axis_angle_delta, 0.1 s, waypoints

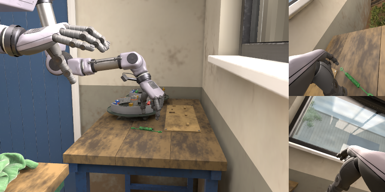R 381 -256 310, 70 26 -67, 71 -17 68, 96, tips 15 -12 123, 26 105 124, 5 106 125, -16 106 122, -40 102 103. L 482 236 66, -3 10 -99, -79 60 9, 46, tips 15 -4 124, 24 -88 126, 5 -43 74, -11 -40 66, -27 -37 60. Base. Camera 572 -828 346, -11 98 -19, 99 11 0

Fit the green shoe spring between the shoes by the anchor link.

right position: 0.0 0.0 0.0; rotation: -0.14 0.94 0.33 0.4; index: 0.0 0.0 0.0
left position: -0.8 0.2 0.3; rotation: -0.21 -0.10 0.97 8.6; gripper: 4.7; thumb: 0.0 0.0 0.0; index: 0.0 0.0 0.0; middle: 0.0 0.0 0.0; ring: 0.0 0.0 -0.1; little: 0.0 0.0 -0.1
base: 0.0 0.0 0.0
